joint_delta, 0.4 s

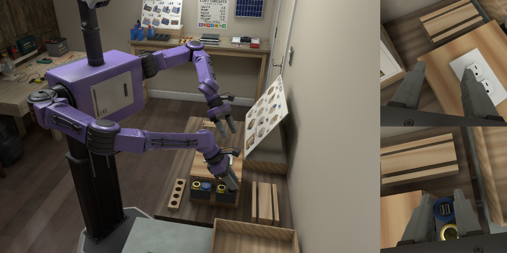R joints 90 3 73 65 58 55 32, 646 90 166, 49 26 -83, 45 -89 -2, 29. L joints 110 83 61 131 41 60 32, 508 278 233, 63 -13 -77, -21 -98 0, 49. Torso joints 820. Base. Camera 1010 -668 934, -51 68 -54, 80 60 1

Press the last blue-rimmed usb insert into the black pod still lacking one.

R481493494485491484508471
